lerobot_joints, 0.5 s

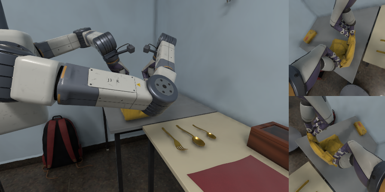R joints 72 20 -45 77 86 -101 -40, 575 -73 961, -5 -12 -99, -4 99 -12, 0, tips 15 36 125, 21 51 126, 2 51 126, -13 47 122, -28 49 109. L joints 109 10 -95 111 80 -100 133, 449 -35 960, -4 -12 -99, -84 -53 10, 0, tips 13 -40 125, 22 -51 126, 3 -50 125, -13 -47 121, -28 -49 109. Torso joints 598. Camera 98 -622 1142, 60 74 -31, 78 -63 0
{"right_j1.pos": 72.0, "right_j2.pos": 19.8, "right_j3.pos": -45.5, "right_j4.pos": 76.8, "right_j5.pos": 85.8, "right_j6.pos": -101.1, "right_j7.pos": -40.3, "right_grip.pos": 0, "right_thumb_x.pos": 14.5, "right_thumb_y.pos": 36.1, "right_thumb_z.pos": 125.2, "right_index_x.pos": 20.8, "right_index_y.pos": 50.9, "right_index_z.pos": 125.8, "right_middle_x.pos": 2.2, "right_middle_y.pos": 51.5, "right_middle_z.pos": 126.2, "right_ring_x.pos": -12.9, "right_ring_y.pos": 46.6, "right_ring_z.pos": 121.9, "right_little_x.pos": -27.8, "right_little_y.pos": 49.0, "right_little_z.pos": 109.2, "left_j1.pos": 108.6, "left_j2.pos": 9.7, "left_j3.pos": -95.4, "left_j4.pos": 110.7, "left_j5.pos": 80.4, "left_j6.pos": -99.5, "left_j7.pos": 132.6, "left_grip.pos": 0, "left_thumb_x.pos": 13.4, "left_thumb_y.pos": -40.0, "left_thumb_z.pos": 125.1, "left_index_x.pos": 21.6, "left_index_y.pos": -50.7, "left_index_z.pos": 125.8, "left_middle_x.pos": 3.2, "left_middle_y.pos": -50.0, "left_middle_z.pos": 125.1, "left_ring_x.pos": -12.9, "left_ring_y.pos": -47.1, "left_ring_z.pos": 121.5, "left_little_x.pos": -27.6, "left_little_y.pos": -48.9, "left_little_z.pos": 109.2, "t1.pos": 597.7}

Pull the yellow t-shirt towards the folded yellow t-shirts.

{"right_j1.pos": 74.7, "right_j2.pos": 15.3, "right_j3.pos": -47.7, "right_j4.pos": 71.6, "right_j5.pos": 83.9, "right_j6.pos": -101.5, "right_j7.pos": -39.7, "right_grip.pos": 0, "right_thumb_x.pos": 19.0, "right_thumb_y.pos": 69.0, "right_thumb_z.pos": 109.7, "right_index_x.pos": 19.1, "right_index_y.pos": 31.6, "right_index_z.pos": 117.0, "right_middle_x.pos": 4.5, "right_middle_y.pos": 40.7, "right_middle_z.pos": 120.4, "right_ring_x.pos": -12.9, "right_ring_y.pos": 47.2, "right_ring_z.pos": 121.8, "right_little_x.pos": -27.6, "right_little_y.pos": 49.7, "right_little_z.pos": 109.1, "left_j1.pos": 107.9, "left_j2.pos": 15.6, "left_j3.pos": -94.9, "left_j4.pos": 113.2, "left_j5.pos": 79.7, "left_j6.pos": -97.8, "left_j7.pos": 130.1, "left_grip.pos": 0, "left_thumb_x.pos": 18.9, "left_thumb_y.pos": -73.5, "left_thumb_z.pos": 108.8, "left_index_x.pos": 18.9, "left_index_y.pos": -31.0, "left_index_z.pos": 116.9, "left_middle_x.pos": 4.9, "left_middle_y.pos": -42.0, "left_middle_z.pos": 120.4, "left_ring_x.pos": -12.9, "left_ring_y.pos": -47.0, "left_ring_z.pos": 121.5, "left_little_x.pos": -27.0, "left_little_y.pos": -49.6, "left_little_z.pos": 109.0, "t1.pos": 597.7}
